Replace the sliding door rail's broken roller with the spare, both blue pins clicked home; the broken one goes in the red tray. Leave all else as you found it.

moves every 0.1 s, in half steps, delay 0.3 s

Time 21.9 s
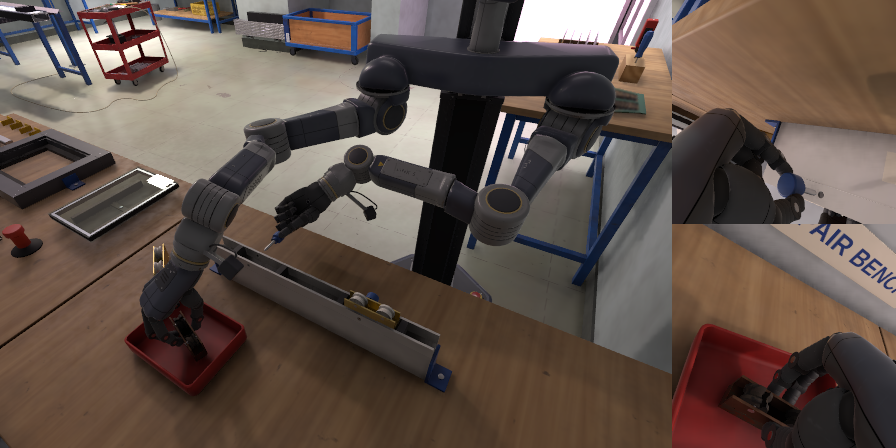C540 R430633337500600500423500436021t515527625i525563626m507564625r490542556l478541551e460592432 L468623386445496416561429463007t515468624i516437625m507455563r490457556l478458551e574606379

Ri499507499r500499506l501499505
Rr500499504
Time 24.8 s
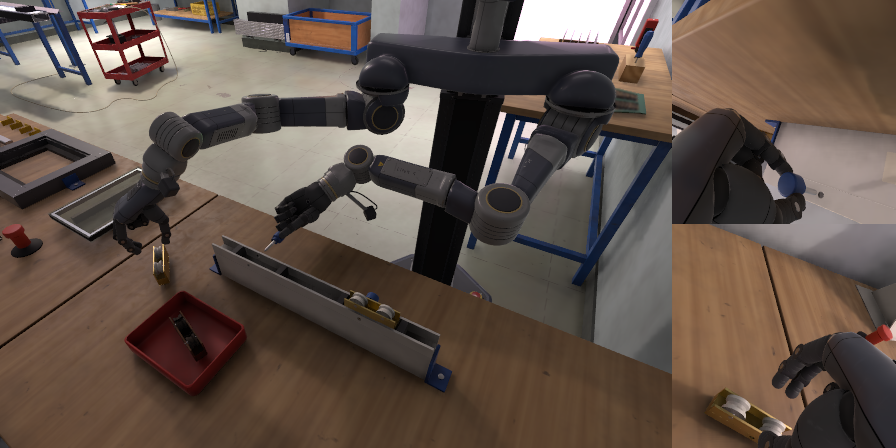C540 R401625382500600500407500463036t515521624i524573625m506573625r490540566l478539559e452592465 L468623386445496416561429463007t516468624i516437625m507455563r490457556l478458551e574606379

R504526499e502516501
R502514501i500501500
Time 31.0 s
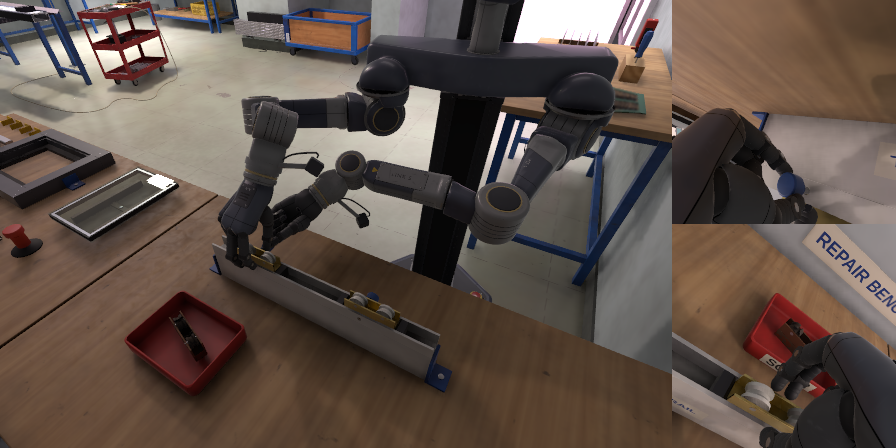C540 R460617367500600499447499415034t515522624i524571625m506572625r490541560l478540554e452590462 L463623379445498416560429462007t515468624i516437625m507455563r490457556l478458551e574606380

Rr500500502 Lt500501500i500499500
Lt500502500i500498500
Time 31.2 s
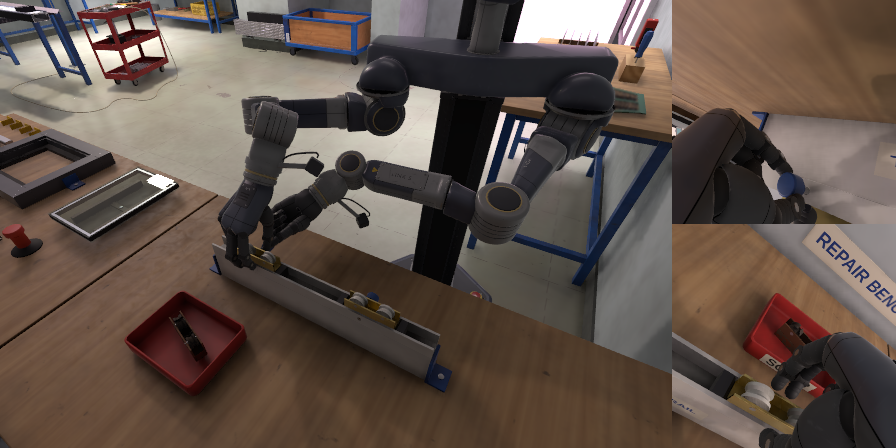C540 R460617367500600499447499415035t515522624i524572625m506572625r490540564l478540557e452590462 L463623379445498416560429462007t515468624i516437625m507455563r490457556l478458551e574606380

Rl501500501 Lt500503500i500497500
Rr500500501 Lt500504500i500496500
Lt500506500i500496500m500501505r500500503l500502504
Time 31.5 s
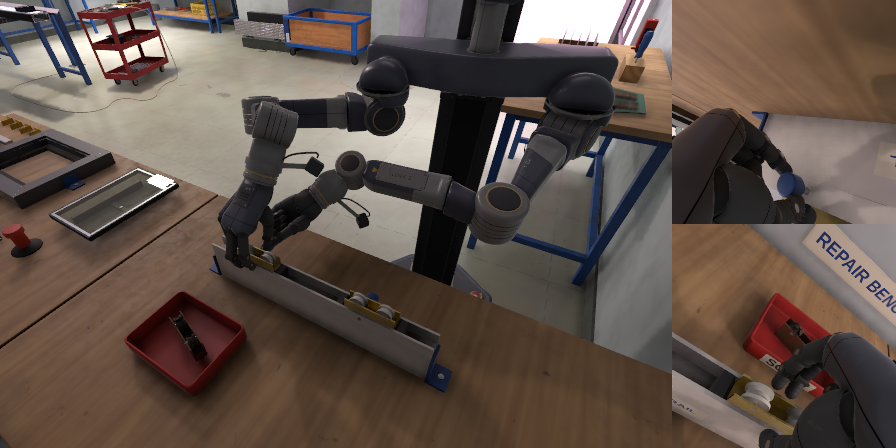C540 R460617367500600499447499415036t515522624i524572625m506572625r490540565l478540558e452590462 L463623379445498416560429462009t515470624i515436625m507455563r490457556l478458551e574606380

Rl500499501 Lt500506500i500498500m500502507r500501504l500501503
Lt500506500m500502508r500502507l501502506
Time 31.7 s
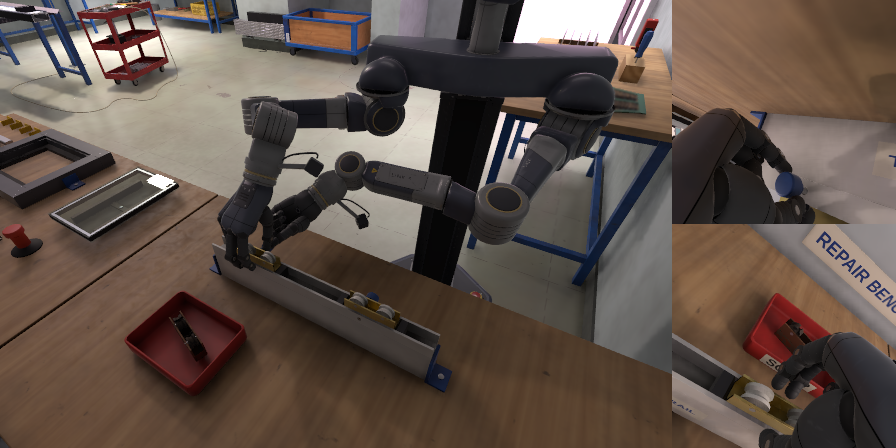C540 R460617367500600499447499415035t515522624i524572625m506572625r490540566l479540558e452590462 L463623379445498416560429463011t515470624i515434625m507455563r490457556l478458551e574605379

Rt499498501 Lm500500506r500501504
R501496502 L503498503t500504501m500500502r500500504l500500503
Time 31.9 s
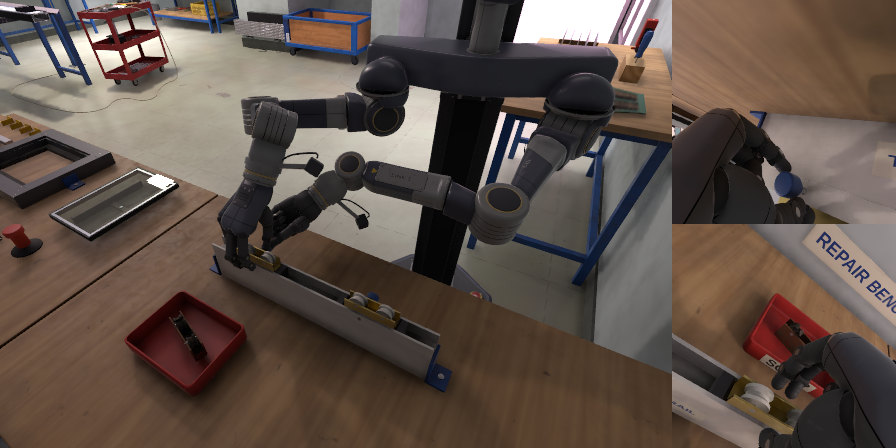C540 R460617367500600499447499415035t515523624i524572625m506572625r490540566l479540559e452590462 L463623379445498416560429463014t515473624i515432625m507456565r490458557l478459553e574605379

R503478503t499497501 L511498513498500501500t500504501m500500502r500500502l500500502
R504458501 L518500526m499500502r500500502l500500502
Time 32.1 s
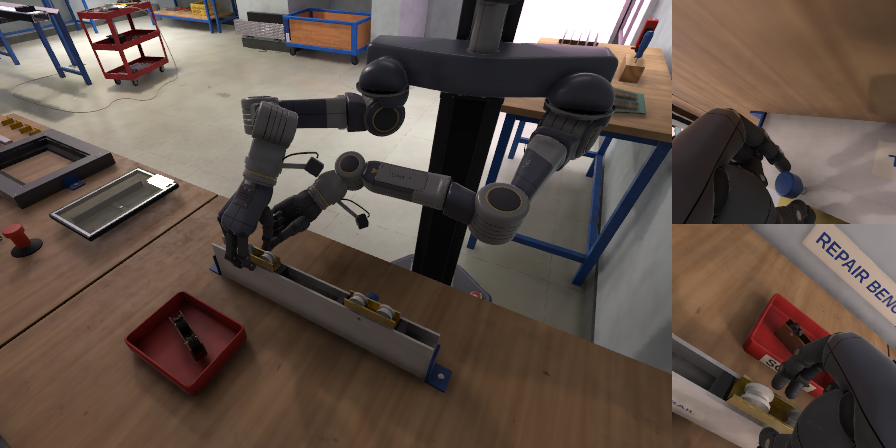C540 R460617367500600499447499415034t516523624i524572625m506572625r490540566l479539559e452590462 L463623379445498416560429463015t515475624i515431625m507457570r490459561l479460556e574606379

R504444501t500499500 L513506528t500499500r500500502e497500505
R502436501t500500499 L503510526t500497500r500500502
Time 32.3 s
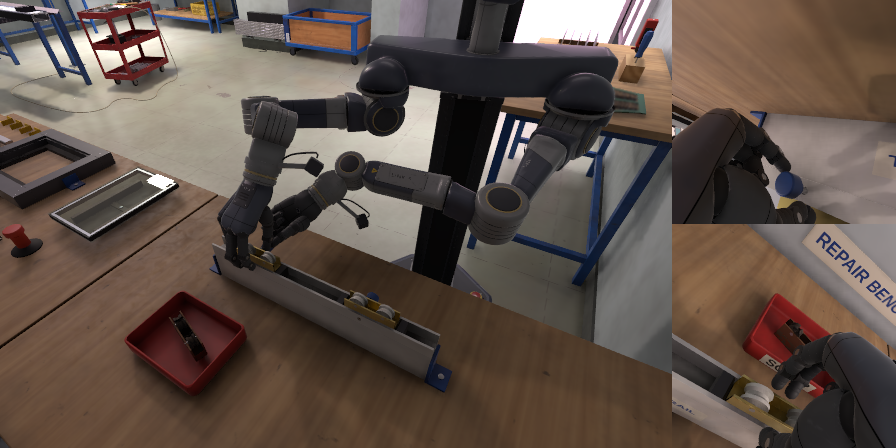C540 R460616367500600499447499415035t515522625i524572625m506572625r490540566l479539560e452589462 L463623379445497416560429463017t515476624i515431625m507457572r490459563l478460557e574606379

R502432501t500501499 L495514519m500499501r500501501
R502434501 L489518511r500501501
